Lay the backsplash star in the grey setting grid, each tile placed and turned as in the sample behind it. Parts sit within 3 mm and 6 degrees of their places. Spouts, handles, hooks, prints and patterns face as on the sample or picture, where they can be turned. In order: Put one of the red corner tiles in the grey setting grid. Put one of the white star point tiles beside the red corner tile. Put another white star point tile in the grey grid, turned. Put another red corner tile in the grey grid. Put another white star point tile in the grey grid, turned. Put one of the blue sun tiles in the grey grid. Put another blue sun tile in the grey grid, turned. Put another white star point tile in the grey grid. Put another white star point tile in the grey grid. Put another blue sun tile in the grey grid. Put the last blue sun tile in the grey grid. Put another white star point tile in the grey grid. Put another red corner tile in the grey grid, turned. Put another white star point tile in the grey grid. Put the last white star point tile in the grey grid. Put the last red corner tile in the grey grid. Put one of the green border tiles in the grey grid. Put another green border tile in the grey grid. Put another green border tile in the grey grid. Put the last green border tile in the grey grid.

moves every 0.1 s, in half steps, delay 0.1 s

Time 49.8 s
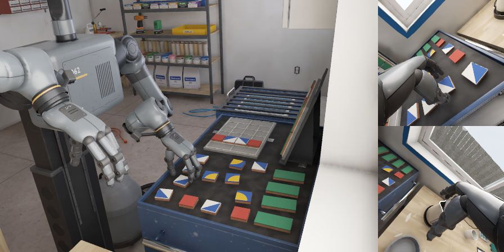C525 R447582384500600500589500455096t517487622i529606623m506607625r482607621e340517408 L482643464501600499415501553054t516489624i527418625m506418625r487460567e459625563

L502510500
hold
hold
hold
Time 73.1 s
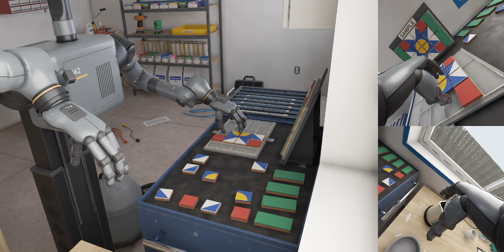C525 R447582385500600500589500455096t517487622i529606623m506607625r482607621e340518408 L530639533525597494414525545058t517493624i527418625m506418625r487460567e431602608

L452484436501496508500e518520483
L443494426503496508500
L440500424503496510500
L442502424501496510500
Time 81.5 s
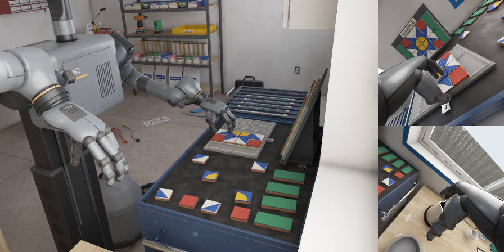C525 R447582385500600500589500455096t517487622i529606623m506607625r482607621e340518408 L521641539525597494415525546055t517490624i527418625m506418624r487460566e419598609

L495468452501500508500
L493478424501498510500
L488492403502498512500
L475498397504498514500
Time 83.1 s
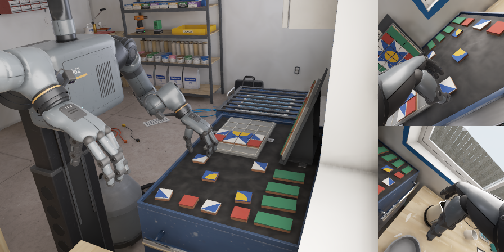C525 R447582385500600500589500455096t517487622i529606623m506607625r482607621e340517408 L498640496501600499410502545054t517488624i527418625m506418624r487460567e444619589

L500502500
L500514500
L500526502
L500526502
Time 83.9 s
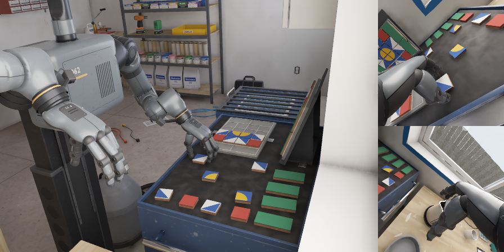C525 R447582385500600500589500455096t517487622i529606623m506607625r482607621e340517408 L498646496501600499410502545054t517488624i527418625m506418624r487460567e442618589

hold
Lt500498500i500503500m500503500
Lt500492500i499508500m500508500
Lt500488500i499512500m500512500
Lt500489500i499511500m500511500
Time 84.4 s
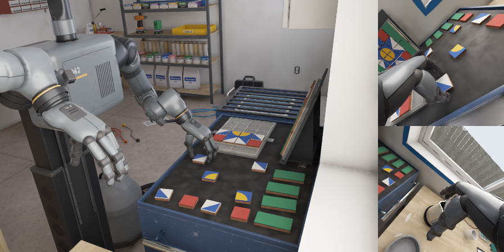C525 R447582385500600500589500455096t517487622i529606623m506607625r482607621e340517408 L498646496502600499410502545045t517484624i526423625m506423624r487460567e442618589

Lt500500499i500501500m500499500
Lt501495499i500501499m500500499r500500499
Lt501490498i500502499m500502499r500500497
Lt501491499
L500498500t501491499i500505499m500505499r500500497
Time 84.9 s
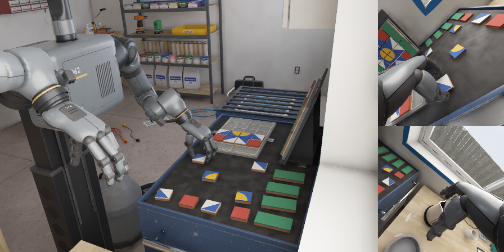C525 R447582384500600500589500455096t517487622i529606623m506607625r482607621e340517408 L498646496502600499410502545041t517483624i526425625m506425625r487460565e442618589

L500488500i500506499r500500497
L502476500r500500497
L509462505r500500497e520498497
L520454513502498498500e526494500
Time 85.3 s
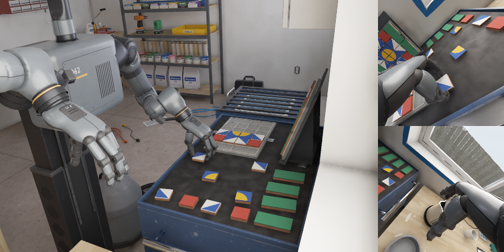C525 R447582384500600500589500455096t517487622i529606623m506607625r482607621e340517408 L498643496502600499410502545040t517482624i526426625m506426625r487460562e443619589

L549460531r500499497
L575474546501500496500
L587490554
L589498556499502494500r500499499
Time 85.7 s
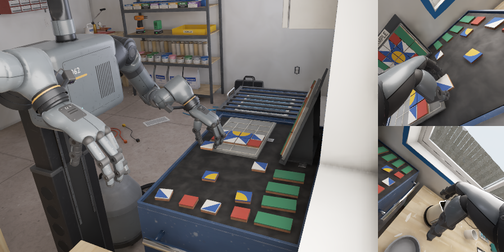C525 R447582384500600500589500455096t517487622i529606623m506607625r482607621e340517408 L508635502504600500410503544040t517482624i526426625m506426625r487459558e448616591

L591502555501500494500
L589502556501500494500
L589502556501500494500r500499499
L589504556501500494500
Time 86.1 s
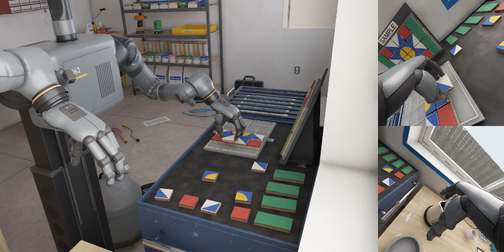C525 R447582385500600500589500455096t517487622i529606623m506607625r482607621e340517408 L528635515507600500411506545040t517482624i526426625m506426625r487458557e450611596

L589502556
L587502554501500496500
L578506547501500494500
L564508539
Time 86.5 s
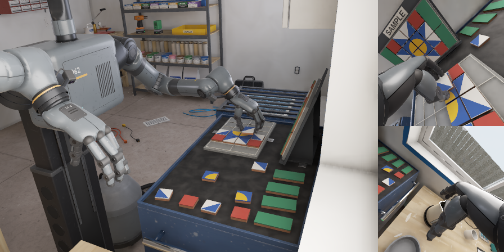C525 R447582385500600500589500455096t517487622i529606623m506607625r482607621e340517408 L548636527510600501411508545040t517482624i526426625m506426625r486457557e456607597

L545508528
L527508516500500498500
L511506506
hold
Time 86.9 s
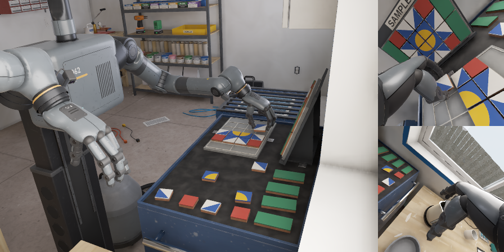C525 R447582385500600500589500455096t517487622i529606623m506607625r482607621e340517408 L559638533512599501411510545040t517482624i526426625m506426625r486457557e459606597

L498500500502500498500
hold
hold
L500508498
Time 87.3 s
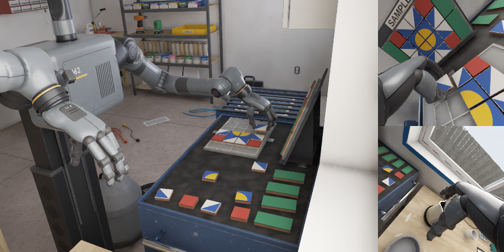C525 R447582384500600500589500455096t517487622i529606623m506607625r482607621e340517408 L559639534513599502411511545040t517482624i526426625m506426625r486457557e459606597

L498518498
L498518500502500500500
L500512500
L498508498
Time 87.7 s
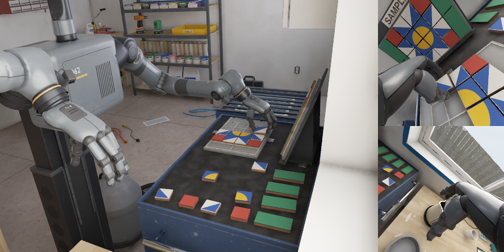C525 R447582385500600500589500455096t517487622i529606623m506607625r482607621e340517408 L559641534513599502411511545040t517482624i526426625m506426625r486457557e459607596

L496504499500500502500
L496502501497500505500
L498500500495500507500
L500502500496500513500
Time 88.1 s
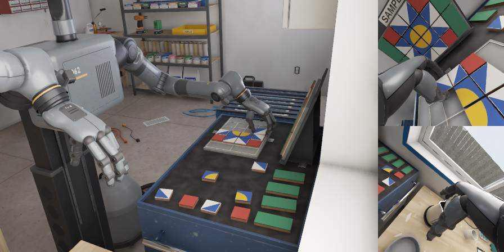C525 R447582384500600500589500455096t517487622i529606623m506607625r482607621e340517408 L558643533512599501411510545040t517482624i526426625m506426625r486457557e459607596

L502504502498500516500
L502502500
hold
hold
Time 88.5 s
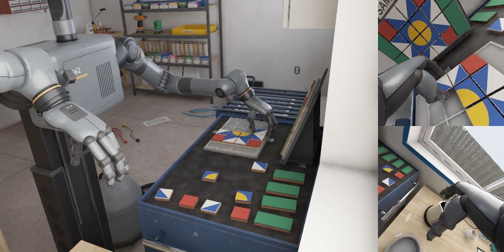C525 R448582384500600500589500455096t517487622i529606623m506607625r482607621e340517408 L559643533503600500411503545040t517482624i526426625m506426625r486457557e462606595

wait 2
Lt500496500i500502500m500503500
Lt500499500i500499500m500500501
Lt500501500m500499500
Lt500502500i500498500m500498500
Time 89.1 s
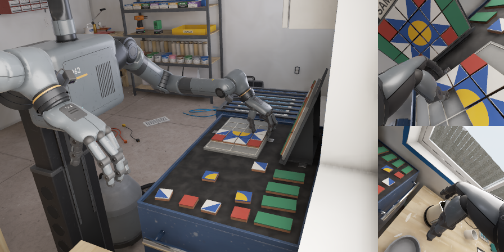C525 R447582385500600500589500455096t517487622i529606623m506607625r482607621e340517408 L559643533503600500411503545041t516483624i526425625m506425625r486457557e462606595

Lt500502500i500498500m500498499
Lt500503500i500497500m500497500
Lt500505500i500495500m500494500r500501504
Lm500495500r500501505
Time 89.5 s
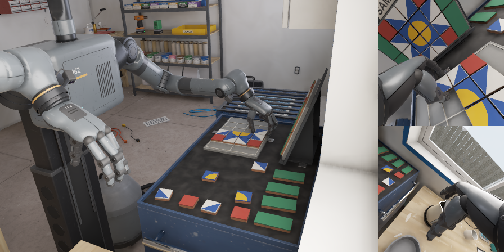C525 R447582384500600500589500455096t517487622i529606623m506607625r482607621e340517408 L559643533503600500411503545047t516485624i526422625m506422625r486457557e462606595

Lt500502500r500501505
Lr500501505
L500496500i500499500r500501505
L500488500r500501504
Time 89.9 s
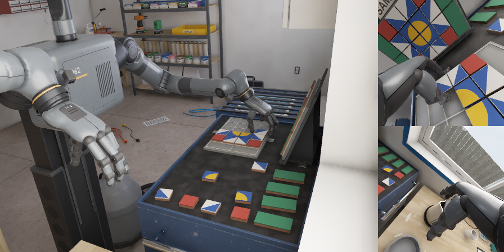C525 R447582385500600500589500455096t517487622i529606623m506607625r482607621e340517408 L559643533503600500411503545054t516488624i527419625m506418625r487459563e462606595

L497478494
L493468481500498502500
L485468456e519498491
L475478429500496500500e521508479
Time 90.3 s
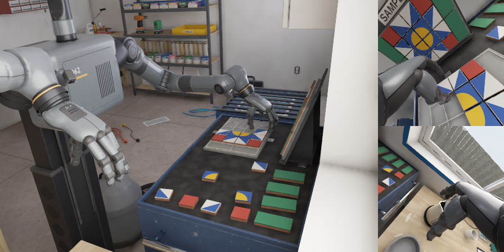C525 R447582385500600500589500455096t517487622i529606623m506607625r482607621e340517408 L557638530502600500410502544054t516488624i527418625m506418625r487460566e463605595

L471490411500494500500
L470496405
L468500406500496500500
L468502408500494500500
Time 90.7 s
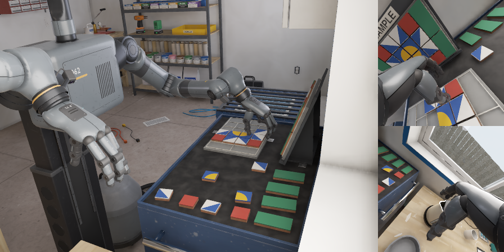C525 R447582384500600500589500455096t517487622i529606623m506607625r482607621e340518408 L551636511502600500409502542054t516488624i527418625m506418625r487460566e468608588

L468502408498496500500
L468502408498496500500
L469504410500496502500
L469502410500496500500
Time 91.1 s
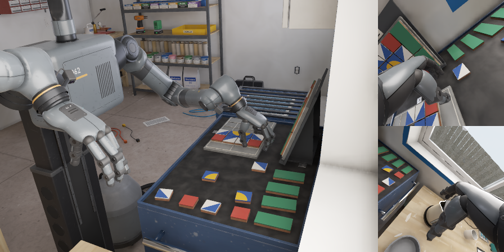C525 R447582385500600500589500455096t517487622i529606623m506607625r482607621e340518408 L544636490502600500407502538054t516488624i527418625m506418625r487460566e473613575

L468502408500496500500
L468502408498496500500
L468502408498494500500
L468502408e515498425
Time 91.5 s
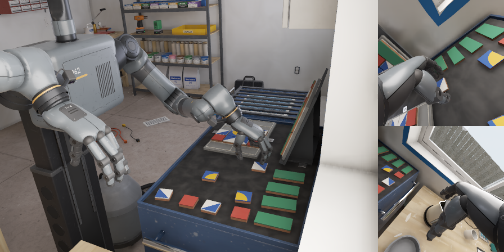C525 R447582384500600500589500455096t517487622i529606623m506607625r482607621e340518408 L537637470502600500406502535054t516488624i527418625m506418625r487460566e477616560

L468502408500496500500
L469502410500496500500
L471504415500496500500
L475508425498496500500
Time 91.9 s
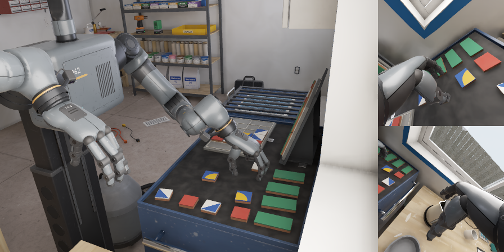C525 R447582384500600500589500455096t517487622i529606623m506607625r482607621e340518408 L530637450502600500405502531054t516488624i527418625m506418625r487460566e479616543

L480512444
L489512467498498500500
L496510486
L499504496
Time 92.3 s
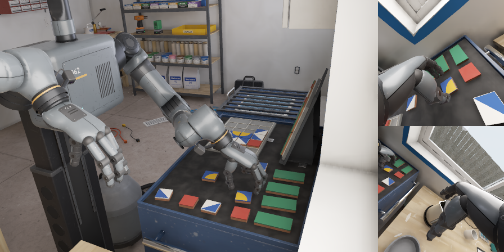C525 R447582384500600500589500455096t517487622i529606623m506607625r482607621e340518408 L527640439501600500404501529054t516488624i527418625m506418625r487460566e478615532

L500502500
hold
hold
L500514502
L500528502
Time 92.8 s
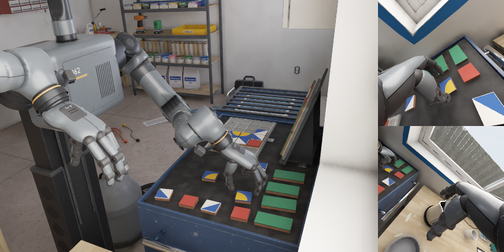C525 R447582384500600500589500455096t517487622i529606623m506607625r482607621e340518408 L527640439501600499404502529054t516488624i527418625m506418625r487460566e478615531

L500528502
L498520500
hold
L500502500
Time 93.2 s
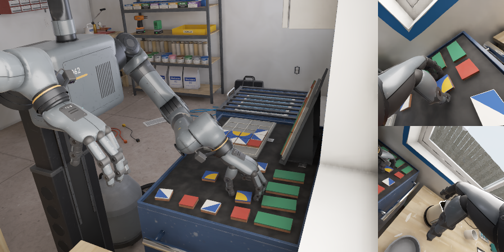C525 R447582385500600500589500455096t517487622i529606623m506607625r482607621e340518408 L527646439501600499404501529054t516488624i527418625m506418625r487460566e477616532

Lt501500500
hold
Lt501497500i500503500m500503500
Lt500492500i499508500m500509500
Lt500488500i499512500m500512500
Lt500489500i499511500m500511500
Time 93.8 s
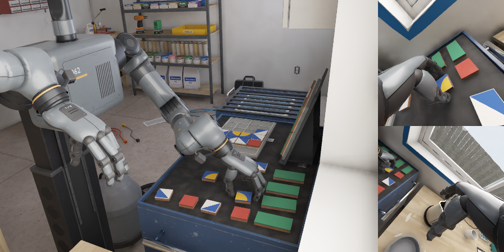C525 R447582385500600500589500455096t517487622i529606623m506607625r482607621e340518408 L527646439501600499404502529049t517486624i526421625m506421625r487460566e477616532

Lt500501500i500501500m500501500
Lt501496499i500501499m500501499
Lt501491498i500502499m500503498r500500497
Li500503499
L500498500t500490499i500505500m500505499r500500497
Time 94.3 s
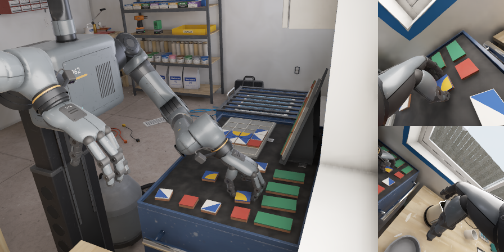C525 R447582384500600500589500455096t517487622i529606623m506607625r482607621e340518408 L527646439501600499404502529041t517483624i526426625m506426625r487460566e477616532

L500490500i500505499r500500497
L500476502r500500497e510492501
L501462508502502498500t501491499
L503456520r500500497
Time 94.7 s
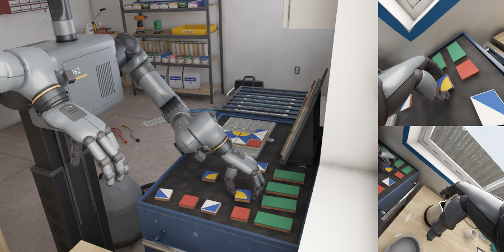C525 R447582384500600500589500455096t517487622i529606623m506607625r482607621e340518408 L527643439501600499404502529040t516483624i526426625m506426625r487460561e478615532

L510460551499502496500
L516470583499504494500
L520484598501504494500r500499498
L521494602501504494500e493506592
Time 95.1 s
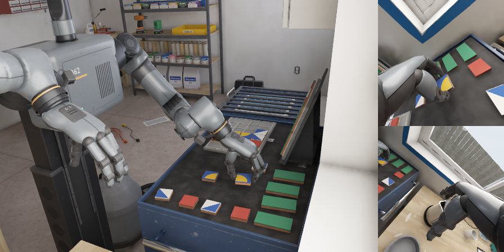C525 R447582384500600500589500455096t517487622i529606623m506607625r482607621e340518408 L529635449505600499405505532040t517483624i526426624m506426625r487460559e478616541

L521500600501506494500e488500597
L520502598501506494500r500499499e481498594
L520502598501504494500e475494593
L521502600501504494500e471488591
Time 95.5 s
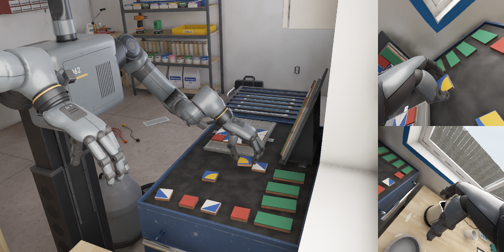C525 R447582385500600500589500455096t517487622i529606623m506607625r482607621e340518408 L534635472510600499407509535040t517483624i526426624m506426625r487458557e475617562

L521500600499504494500e467482590
L521502600499504494500
L521502600501504494500
L520500598501504494500
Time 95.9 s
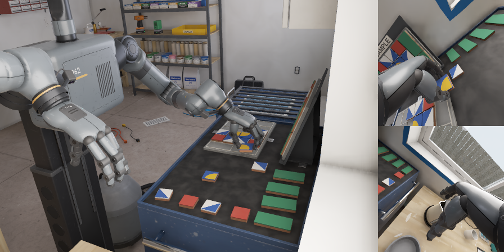C525 R447582385500600500589500455096t517487622i529606623m506607625r482607621e340518408 L538635494515599498409514538040t517483624i526426624m506426625r487458557e468613582

L520500598501504494500
L521502600501504492500
L521502600499504492500
L520502596499504494500e454454557
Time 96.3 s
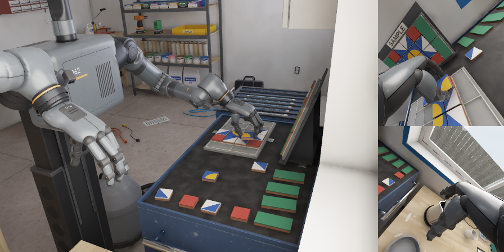C525 R447582384500600500589500455096t517487622i529606623m506607625r482607621e340518408 L543635516520598498411519541040t517483624i526426624m506426625r487458557e457606598

L517504586501504496500
L514506571501504496500
L511510549499502496500
L507510531
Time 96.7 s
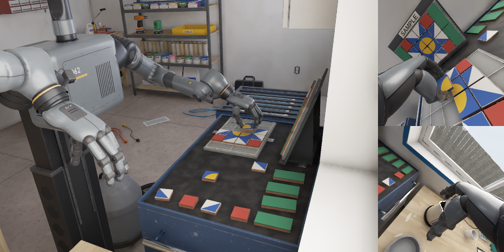C525 R447582385500600500589500455096t517487622i529606623m506607625r482607621e340518408 L547636535524597497413523544040t517483624i526426624m506426625r487458557e448597608

L502506516
hold
hold
hold
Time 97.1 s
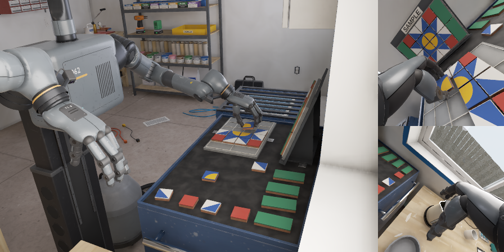C525 R447582385500600500589500455096t517487622i529606623m506607625r482607621e340518408 L548638539525597496413524544040t517483624i526426624m506426625r487458557e446596610

L500510500500500498500
L500520500498500498500
L498520500
L498514500
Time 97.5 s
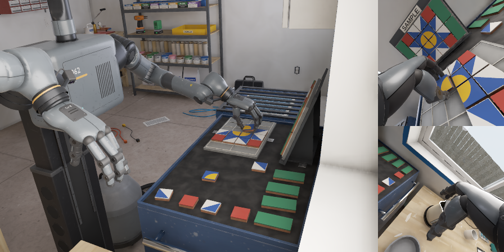C525 R447582384500600500589500455096t517487622i529606623m506607625r482607621e340518408 L548640539525597496414525544040t517483624i526426624m506426625r487458557e445597609

L498508498
L496502499
L496502499
L496502499
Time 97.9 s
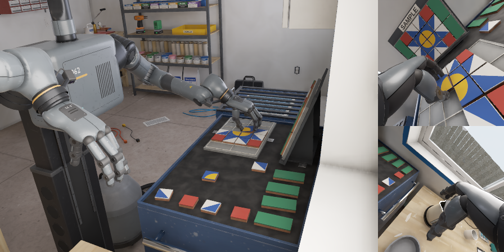C525 R447582384500600500589500455096t517487622i529606623m506607625r482607621e340518408 L547642539525597496414525544040t516483624i526426624m506426625r487458557e444599608

hold
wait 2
L500502500t501496499i500502500m500503499
Lt500501500i500501500m500501500
Li500499500m500499500
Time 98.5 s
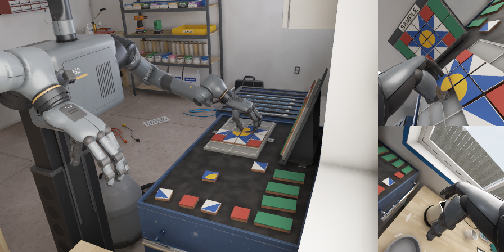C525 R447582385500600500589500455096t517487622i529606623m506607625r482607621e340518408 L547642539525597496414525544040t516482624i526426624m506426625r487458557e444599608

Lt500502500i500498500m500498500
Lt500503500i500498500m500498500
Lt500504500i500497500m500497500
Lt500508500i501494500m500494499r500501504
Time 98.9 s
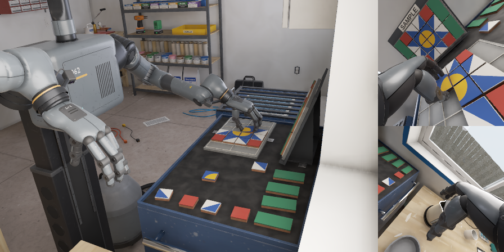C525 R447582384500600500589500455096t517487622i529606623m506607625r482607621e340518408 L547642539525597496414525544043t516483623i526424625m506424625r487458557e444599608

Lt501508500i500495500r500501505
Lt501508500r500501505
Lt501507500m500499500r500501506
L498498500t501507500r500501505
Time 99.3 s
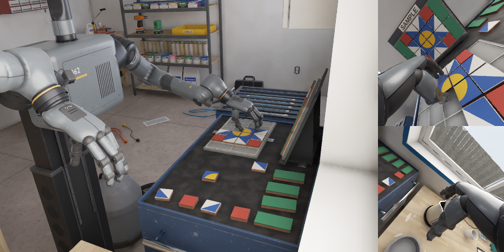C525 R447582384500600500589500455096t517487622i529606623m506607625r482607621e340518408 L547642539525597496414525544052t516487623i527419625m506418624r487459561e444599608

L498490500
L495480491500500500500r500500502
L486470472500500502500t500498500
L472472449501498504500t500496500
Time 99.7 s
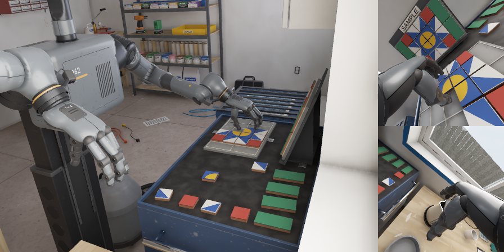C525 R447582385500600500589500455096t517487622i529606623m506607625r482607621e340518408 L546640538525597496413524544059t517493623i527418625m506418624r487460566e444598609

L457484429501498506500t500495500
L449496416501496508500
L449500413501496510500e533532465
L451502412501498510500
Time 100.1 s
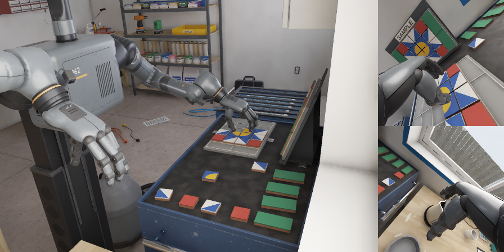C525 R447582385500600500589500455096t517487622i529606623m506607625r482607621e340518408 L538636524521598497412520542054t517489623i527418625m506418624r487460567e448603604

L449502413501498508500
L449502413499496508500
L449502414499496510500
L449502414501498510500
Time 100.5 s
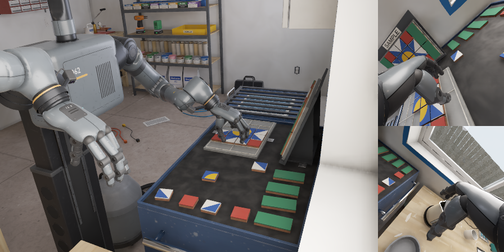C525 R447582385500600500589500455096t517487622i529606623m506607625r482607621e340518408 L526636504514599498409514540054t517489623i527418625m506418624r487460567e455611594

L449502413501498508500
L449502413499498508500
L449504414499498510500e525526422
L452506420501498510500e521520424
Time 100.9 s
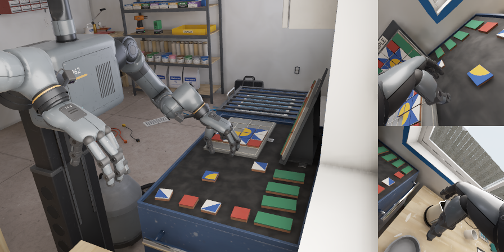C525 R447582384500600500589500455096t517487622i529606623m506607625r482607621e340518408 L515637485508600499408508538054t517489623i527418625m506418624r487460567e462619577

L460508431501498508500e512516432
L470512448e505512451
L482514470500498502500
L490512487
